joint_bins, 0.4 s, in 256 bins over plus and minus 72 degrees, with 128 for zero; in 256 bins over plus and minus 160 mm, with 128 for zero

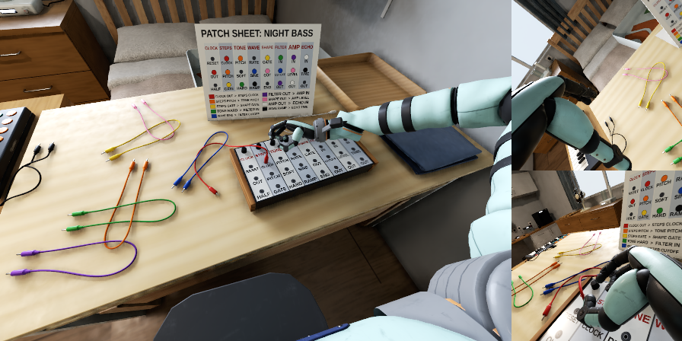R joints 96 76 -120 100 -132 -44 -51, 491 -172 915, -34 85 -41, 93 37 0, 12, tips 15 23 90, 14 57 92, 6 37 59. L joints 28 138 8 101 152 -82 46, 423 343 1250, 0 0 -100, -100 0 0, 81, tips 13 10 103, 18 -89 104, 3 -90 105. Torso joints 200. Base. Head -14 46. Camera 162 -20 1308, 54 -17 -83, -24 -97 4

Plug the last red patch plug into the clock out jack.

144 136 123 144 119 156 124 40 127 128 128 128 128 128 128 128 129 128 128 128 128 128 128 128 255 128 128 128 128 128 128 128 128 128 128 128 128 128 128 128
